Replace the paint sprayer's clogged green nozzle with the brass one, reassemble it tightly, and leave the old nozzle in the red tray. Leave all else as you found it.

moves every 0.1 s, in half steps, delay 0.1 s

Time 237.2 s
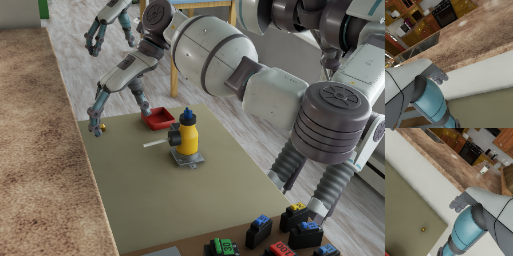C530 R442629609500600501422501437119t521486652i530630654m506630655e523488667 L464628488499600500577500563119t522514652i530370654m506370654e567592424

hold
B496501500
B485502500
B471504500
B456506500
B445508500
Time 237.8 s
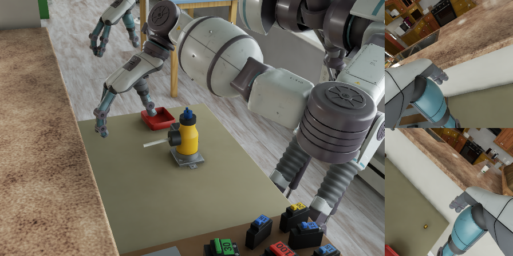C530 R450629614501600501422501437119t521486652i530630654m506630655e531488672 L472629492500600501578500563119t522514652i530370654m506370654e576592429

B438509500
B436510500
B438510500
B444509500
B454507500
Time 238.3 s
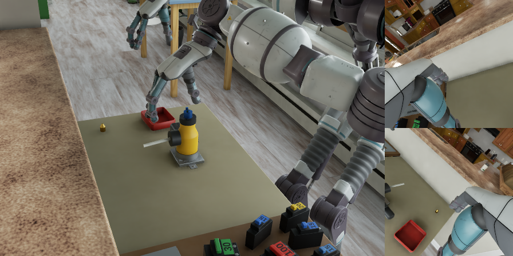C530 R478628631500600501422500437119t521486652i530630654m506630655e559488688 L501628509499600500578501563119t522514652i530370654m506370654e603592444

B466505500
B481502500
hold
hold
hold
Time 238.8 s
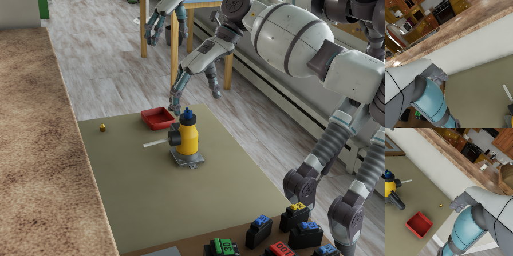C530 R486629636500600501422500437119t521486652i530630654m506630655e567488694 L508628514499600500578501563119t522514652i530370654m506370654e611592449

hold
hold
hold
hold
hold
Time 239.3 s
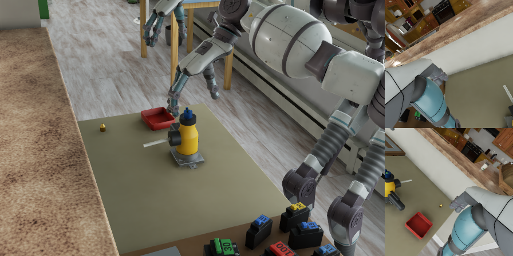C530 R486628635500600501422500437119t521486652i530630654m506630655e567488693 L509628514499600500578501563119t522514652i530370654m506370654e611592449

hold
hold
hold
hold
Ri502500500m501500500
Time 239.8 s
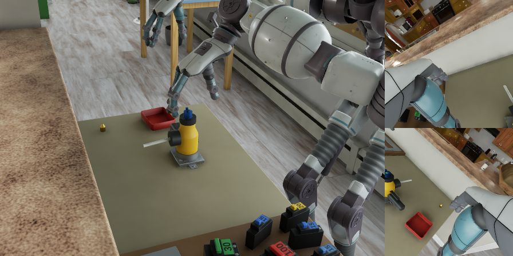C530 R486629635500600501422500437119t521486652i530630654m506630655e567488693 L508628514499600500578500563119t522514652i530370654m506370654e611592449

Ri503500500m502500500
Ri503500500m503500500
hold
hold
hold
hold
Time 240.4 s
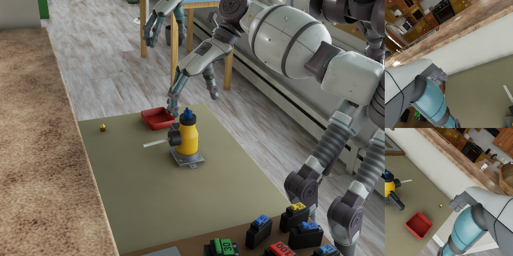C530 R486629635500600501422501437119t521486652i533629654m509630655e567488693 L508628514499600500578500563119t522514652i530370654m506370654e611592449

R495504495500496500500t500501500i500496501m500498500 L502502506500504500500t500499500i500502500m500502500
R489508489500490500500t500505501i500492501m500495500 L503506512500510500500t500495501i500505501m500505500
R481514482500484500500t500508501i500490500m500492500 L504512522500516500500t500492501i500507501m500508500
R477520477498478501500t500510501i500490500m500490500 L506516529500522500500t500490501i500509501m500510500
R472522472499470502500t500510500i500491500m500489500 L507518542500530500500t500490500i500510500m500511500
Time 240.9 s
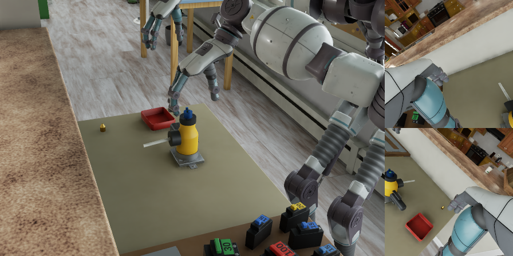C530 R483631632500600501429500429104t522495653i533617655m509622654e561491694 L509630518499600500584501555106t522505653i530379655m506378654e611594449

R469526471499466502500t500510500i500490500m500489500 L511520547500536500500t500490500i500510500m500511500
R467524470499464502500t500510500i500490500m500490500 L512522551500538500500t500490500i500510500m500511500e506512498
R467524470498464501500t500510500i500489500m500490500 L511524549502538499500t499494500i500504500m500505500e509512495
R469522469496462501500t500511500i500495500m500490500 L511524549502538499500t500495500i500503500m500504500e506512498
R469524471496462501500t500510500i500495500m500495500 L511524549502538499500t500497500m500501500
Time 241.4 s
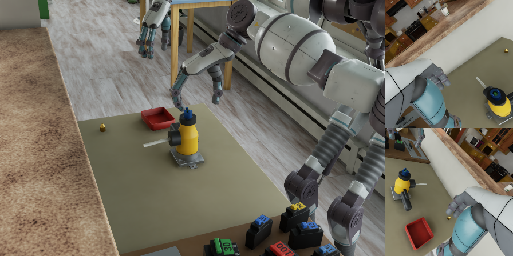C530 R475637624499600499455499411072t522511653i533602655m509605654e546500694 L512636530500600500597500525080t521492653i530391655m506391654e613597449

R470524473498462501500t500504500i501496500m500495500 L511522549502538499500t501485500i500509500m500506500
R470524473498462501500t500503500m500496500 L511522547502538499500t500499500i500501500m500501500
R469522469498462501500t500503500i500498500m500497500 L509520541500534500500i500499500
R469522469496464501500t501515498i499493499m500493498 L507518535500528500500
R467524470496464501500t500501500i499500500m500499500 L505512528502520499500
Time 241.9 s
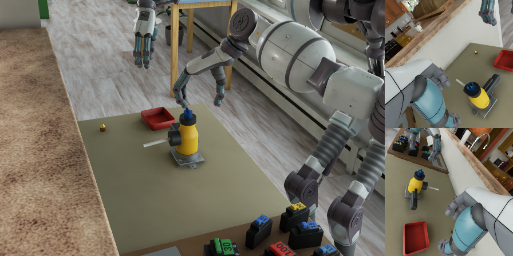C530 R467643617499600497487497401056t522521653i533596654m509598654e532510690 L514641541500600499600500495075t522489653i530394655m506394654e612601450

R467526470498464501500i500502500 L505508517502512499500
R469524471498468501500t499493501 L502504508
R474520472498474499500
R480516480498482499500
R486510487500488500500
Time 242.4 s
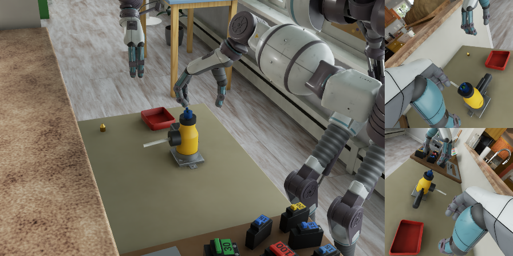C530 R460649610501600495513495401060t521518653i533598654m509598655e520520685 L515642543500600500599500489076t521490653i530393655m506394654e612602450

R494504493
hold
hold
hold
hold
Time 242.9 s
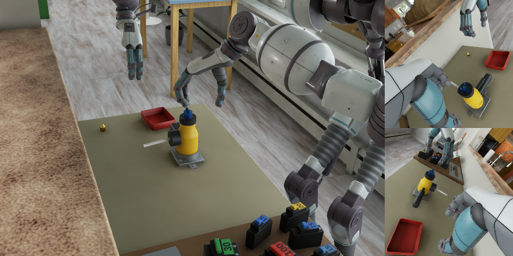C530 R459649609501600495515495401060t521518653i533598654m509598655e519521684 L515642544500600500599500490076t521490653i530393655m506394654e612602450

L494502508t500496500i500502500m500503500e491494505
L484506517t500495500i500506500m500505500e480496512
L473514530t500495500i500504500m500505500e466504522
L465522539t500496500i500504500m500505500e458514530
L462536543t500496500i500504500m500504500e457522534
L463544539t500492499i500506499e463526533
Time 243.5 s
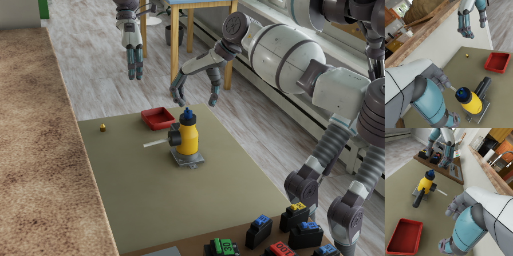C530 R459649609501600495515495401060t521518653i533598654m509598655e519521684 L509645550500600500599500489064t522484653i530399655m506400654e604603456

L473552530501502502500t500501500i500501500e476530525
L484554517t500497500i500503500m500502500
L495554505t500502500i500499500m500501500
L500548500
L500536500i500499500
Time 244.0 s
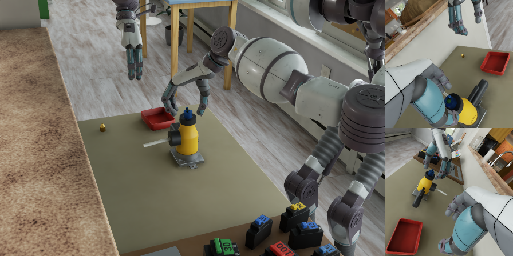C530 R459649609501600495515495401060t521518653i533598654m509598655e519521684 L504658555500600500599500489057t522481653i530403655m506403654e601611460

L500522500
L500510500
hold
hold
hold
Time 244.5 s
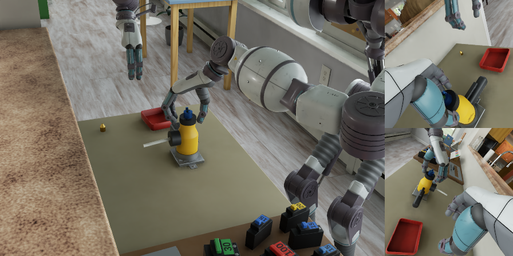C530 R459649609501600495515495401060t521518653i533598654m509598655e519521684 L504663555500600500599500489059t522482653i530402655m506403654e602614460

Lt500497500i500504500m500504500
L500502500499498498500t500495500i500505500m500505500
Li500505500m500505500
Lt500496500i500505500m500505500
Lt500502500i500505500m500505500
Lt500502500i500505500m500505500
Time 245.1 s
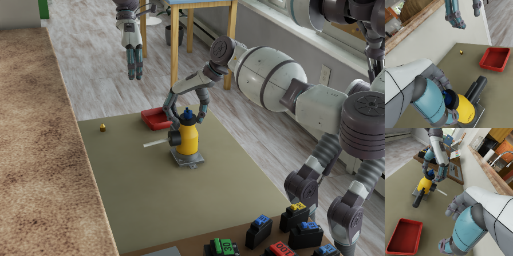C530 R459649609501600495515495401060t521518653i533598654m509598655e519521684 L504663555500600500599500490048t522478653i530409655m506410654e602614460

L498500501500498500500i500505500m500505500
Lt500499500i500501500m499500500
L500500500500496500500t501485498i500508498m500504498
R500500500 L502500499500492500500t502471494i500516495m500508497
L500500500500486500500t503463490i500523493m501512496e493500506
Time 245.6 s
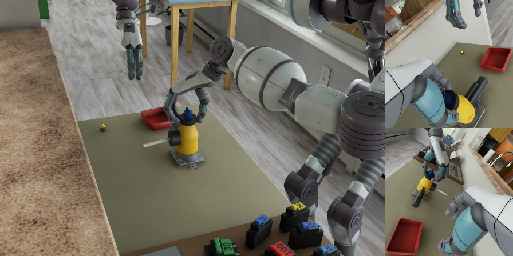C530 R459649609501600495515495401060t521518653i533598654m509598655e519521684 L504663555500600500600500492043t522477653i530414654m506413654e601614461

L498500501500478500500
L498498499500466500500t504463490i499524493m500514496
L499498498500454500500
L498500499498440501500e462512537
L498500499498426501500
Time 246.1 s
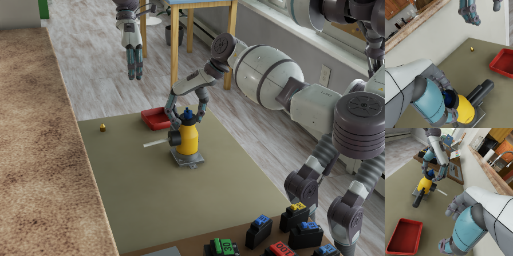C530 R459649609501600495515495401060t521518653i533598654m509598655e519521684 L504663555500600501598499520041t521476653i530415654m505414654e596617466

L498500499498410499500e440524570
L499500498498402499500e434512578
L499500498498412499500e435478565
L500500500496432499500e447458548
L500500500496462499500
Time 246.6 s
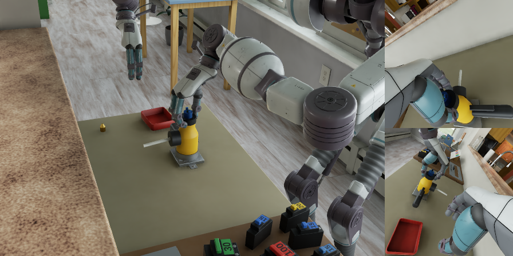C530 R459650609501600495515495401060t521518653i533598654m509598655e519521684 L504663554500600501558499581041t521476653i530415654m505415654e582616481

Le485484512
hold
L500500500500500500500t503469492i499520494m501511496
Lt503474494i499516495m501509497
hold
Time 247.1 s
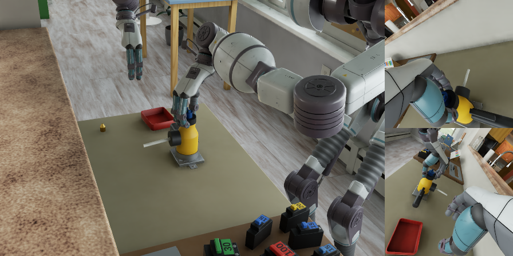C530 R459649609501600495515495401060t521518653i533598654m509598655e519521684 L504663554500600500549500587041t521476653i530415654m505414654e581614482

L498500501t501486498i500508498m500505499
L494498500t499500500i500501500m500501500e496480499
L482498496500502500500t500501500i501500500m500499500e489460499
L467498494i500499500e484446502
L455498485500502500500t502498500m500498500e482436503
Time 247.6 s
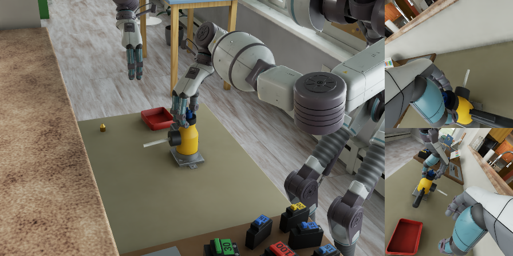C530 R459649609501600495515495401060t521518653i533598654m509598655e519521684 L502663554500600500550500587047t520481653i530415654m505414655e579608482

L447498471500502500500t501497500i500498500e489446499
L456500452500502500500t499498499i500495500m500495500e503466487
L473500439t498499499i500492500m500492500
L501498434501502502500t496498499i500493500
L527498439501504502500t494497500m501496500
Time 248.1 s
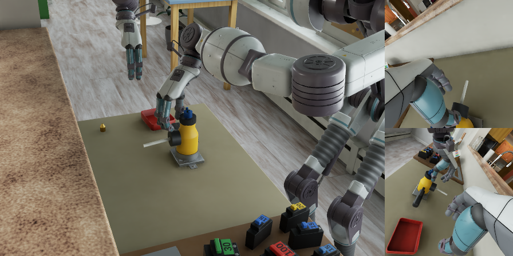C530 R459650609501600495515495401060t521518653i533598654m509598655e519521684 L492662545501600500550500586056t527483653i530407654m505406655e580600479

L551500457t491499500
L564500485500504500500t491503500e535498460
L562500514499504498500t494506500e519498478
L550500538498504499500t497507501e498492501
L531502554t500506501e478472518
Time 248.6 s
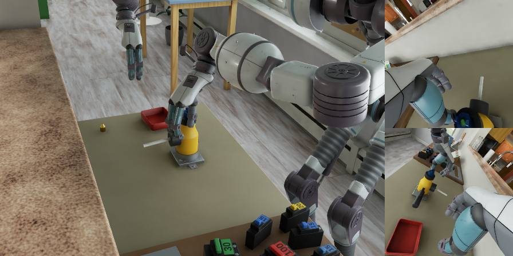C530 R459649609501600495515495401060t521518653i533598654m509598655e519521684 L504662540500600501552500585053t517478652i530405654m506404655e587600471

L509500564500502500500t502505501e464466535
L481498559500502500500t504503500e460480544
L459500546t505502500e463498547
L442500522499502498500t505500500e471494537
L437498496t505497500
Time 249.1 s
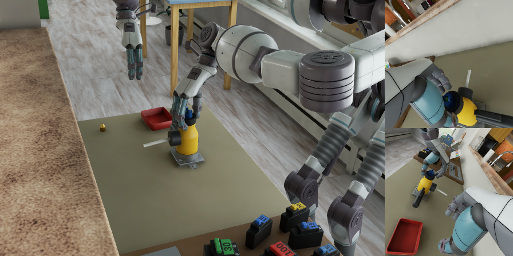C530 R459649609501600495515495401060t521518653i533598654m509598655e519521684 L502662553500600500554500584062t518487653i530405654m506404655e578596481

L446498469500502500500t504495500
L461498448501502502500t502493500
L485500438501502502500t500493500
L511500435501504502500t496493500e538492450
L538500448t494496500e542490447
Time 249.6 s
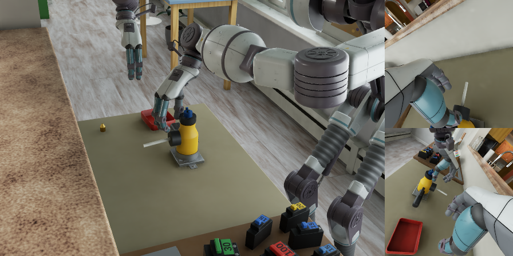C530 R459650609501600495515495401060t521518653i533598654m509598655e519521684 L492662544501600500555500583055t527480653i530405654m506404655e580595477

L558500468t493500500e541494452
L565502497500504500500t494503500e530502467
L560502523t496507500e513502486
L544502546t498508500
L524500560499502498500t500508500
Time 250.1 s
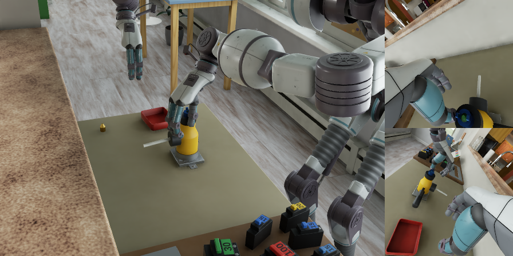C530 R459649609501600495515495401060t521518653i533598654m509598655e519521684 L504662541499600500557500582051t518476653i530405654m506404655e586594470

L498500563t503507501
L472500557499502498500t505504501e461502548
L450500538500502500500t505501500e464496545
L439500512500502500500t505498500e475494532
L441500483500502500500t504497500e489496513
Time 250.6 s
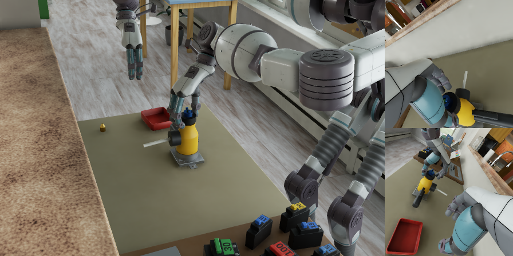C530 R459649609501600495515495401060t521518653i533598654m509598655e519521684 L500661554500600500559500581062t520486653i530405654m506404655e578595480

L452498459t503495500e504494493
L472500443501502502500t501493500e518492474
L497500435t498493500
L523500440t495494500
L548500454501504502500t492498500
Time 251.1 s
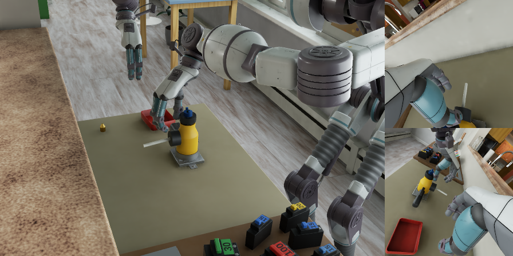C530 R459650609501600495515495401060t521518653i533598654m509598655e519521684 L491661543501600500559500580054t528478653i530405654m506404655e582593475

L563502481t493502500e538498457
L567502509500504500500t494506500e522496475
L555500535t497507500
L537500554499504498500t500507500
L518502559t502505500
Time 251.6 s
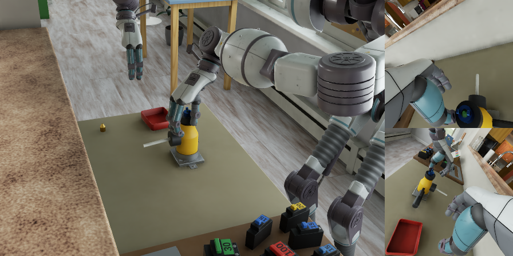C530 R459649609501600495515495401060t521518653i533598654m509598655e519521684 L505661543500600500561500579055t517480653i530405654m506404655e586594470

L504500555t504503500
L495500543500502500500t504501500
L487500530t502498500e480496524
L489500520500502500500t501497500
Lt501497500
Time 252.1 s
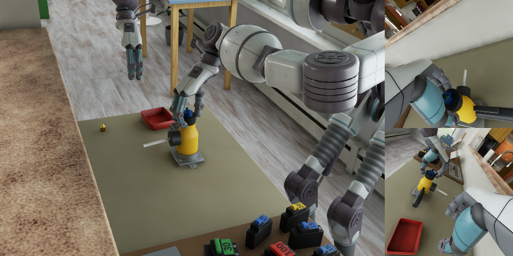C530 R459649609501600495515495401060t521518653i533598654m509598655e519521684 L504661554500600500563500578058t521483653i530405654m506404655e580594477

hold
hold
L494502500t500499500
L485502500
L473502501
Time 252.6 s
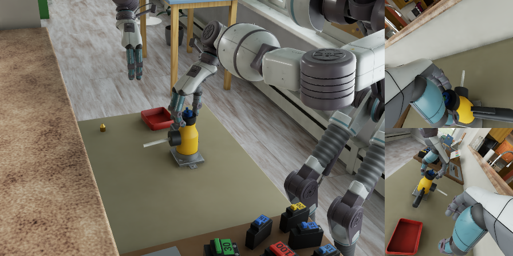C530 R459649609501600495515495401060t521518653i533598654m509598655e519521684 L503661554500600500563500577056t521480653i530405654m506404655e580595477

L463500500
L451500488
L450498474t499497500e495492505
L459500457t498496500e504488493
L475500445t496495500
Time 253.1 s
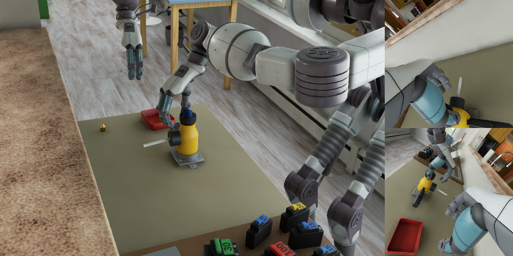C530 R459649609501600495515495401060t521518653i533598654m509598655e519521684 L493661552501600500563500578057t524481653i530405654m506404655e578593480

L500500438
L521498440t494499500
L544500457t495502500
L556500479t497504500e537496459
L559500503t499505500e522492475
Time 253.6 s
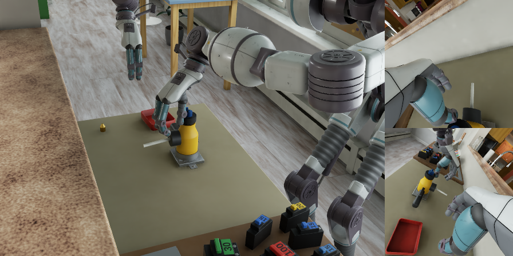C530 R459649609501600495515495401060t521518653i533598654m509598655e519521684 L496661539500600500563500578050t519475653i530405654m506404655e586593470

L552500523t500505500
L539502543t502505500
L523500556
L509500556t503502500
L497500549t504500500
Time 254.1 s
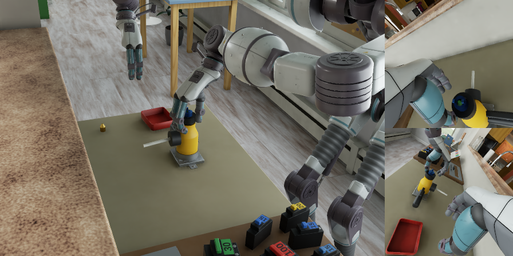C530 R459649609501600495515495401060t521518653i533598654m509598655e519521684 L506661548500600500564500577058t518482653i530405654m506404655e584595472

L488500539t503499500e473500532
L485500527t501498500e480494524
hold
L497500503
hold
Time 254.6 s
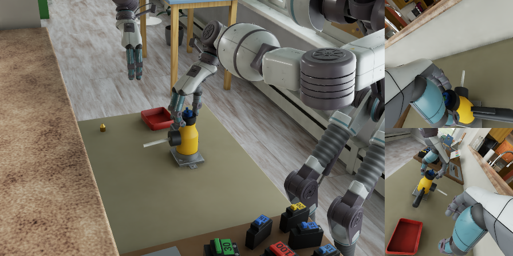C530 R459650609501600495515495401060t521518653i533598654m509598655e519521684 L504661555500600500563500577056t522481653i530405654m506404655e580594477

hold
hold
Lt500497500i500503500m500504500
L500500500500498500500t500495500i500504500m500505500
Li500504500m500505500
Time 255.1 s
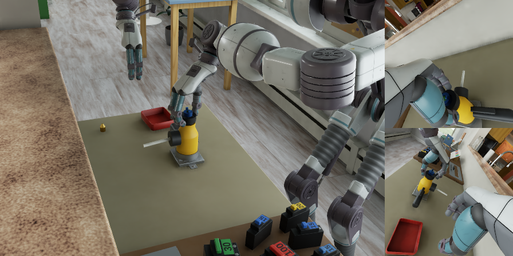C530 R459649609501600495515495401060t521518653i533598654m509598655e519521684 L504661555500600500563500578051t522478653i530407654m506407655e580594477

L500500500500496500500t499501500i500504500m500505500
L500500500500494500500i500504500m500505500
L500500500500488500500i500504500m500505500e491496511
L500500500500464500500i500504500m500506500e475470530
L500498500500438500500t500495500i500502500m500502499e458452553
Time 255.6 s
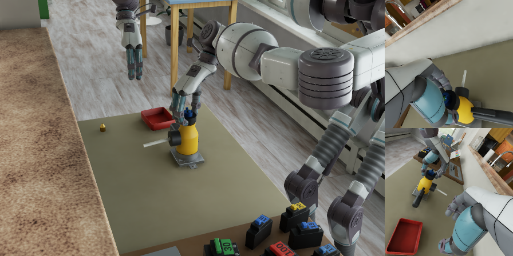C530 R459649609501600495515495401060t521518653i533598654m509598655e519521684 L504661554500600501553500585046t521479653i530412655m506414655e578593480

L500496500498410499500t501485498i500507498m500503498e454482566
L502496499498398499500t502477496i500512497m500506497e455500570
L502496499499414498500t502477495i500514496m500508497e466488557
L499492498498442499500t501477495i499516496m500510497e474468542
L499494498499472498500e489476520
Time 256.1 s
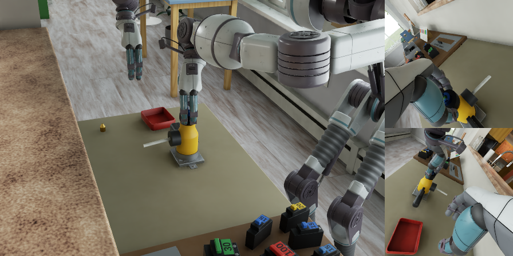C530 R459649609501600495515495401060t521518653i533598654m509598655e519521684 L504660554499600500486500599042t522476653i530413654m505414654e569587493

L502498499499490498500
Lm501509498
hold
hold
Rt500503500i500497500m500497500 L500490500500506500500
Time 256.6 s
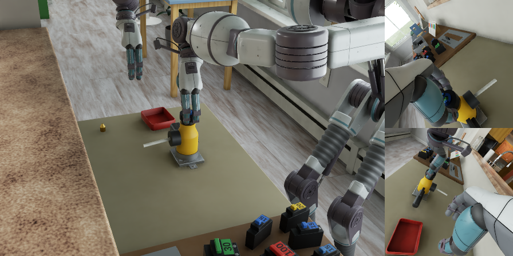C530 R459649609501600495515495401060t521518653i533598654m509598655e519521684 L504660554500600500481500598042t522476653i529413654m506414655e568586494

Rt500509499m500496499 L500476500500510500500
Rt500502500i500499500m500499500 L500460500500518500500
Rt500503500i500499500m500499500 L500450500500524500500
Rt500498500 L501442496500528500500e513450480
R502500499 L503444489500528500500e518446474
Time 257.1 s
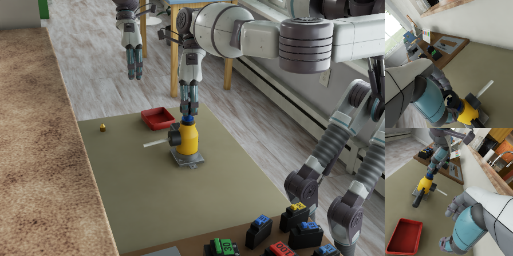C530 R459649609501600495515495401052t521523653i533596654m509595654e519521684 L504650554500600500498500600042t522476653i529413654m506414655e570578491

R508494492500498500500t500498500 L509450473500528500500e529440461
R517488479 L518460458500530500500e539420454
R532486458500496500500 L526470441500534500500e556396446
R547490444500496500500 L529478430502536499500e566412437
R561494427500494500500 L531486423502538499500e575448424
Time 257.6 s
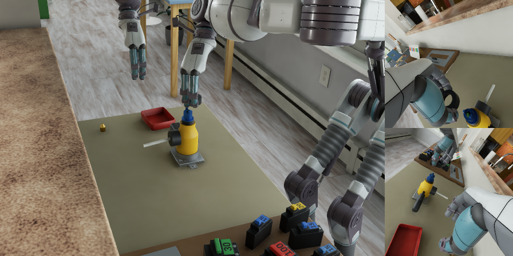C530 R465647602501600495517495402053t521521653i533595654m509595654e519518681 L509640542500600499526501597042t522476653i529413654m506414655e581558479

R569496417500492500500 L531494423502538501500e578474421
R573500410500490500500 L531502423502538501500
R573498410498490501500 L529500424500538500500
R573500412498490501500 L530504426500538500500e590520418
R574502414499490498500 L528506428500536500500e591522424
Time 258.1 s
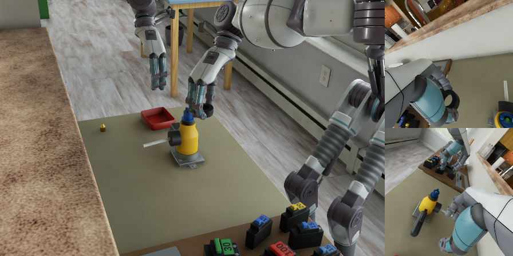C530 R483647580501600495525495403053t521521653i533595654m509595654e518514671 L516640523500600499557500582042t522476653i529413654m506414655e602556459

R573504412499492498500 L526510435502532499500t500477495i500515497e586516435
R572504414499492498500 L521508447500526500500e572506452
R562502423498494501500 L515504463501518502500e553506467
R552504438498494501500 L510504477501512502500e537506477
R536502457
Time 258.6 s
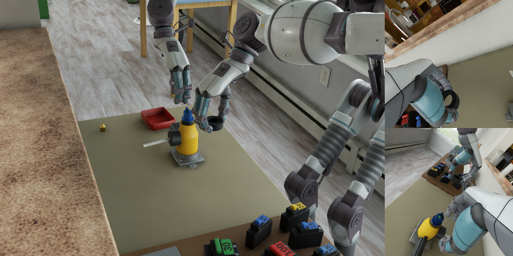C530 R500648560501600496531496405053t521521653i533595654m509595654e515512657 L521642511500600500573500569042t521476653i530413654m506414655e618559448

R523500471 L499500496500502500500
R511502487498498499500
hold
R500500500 L501498502
hold
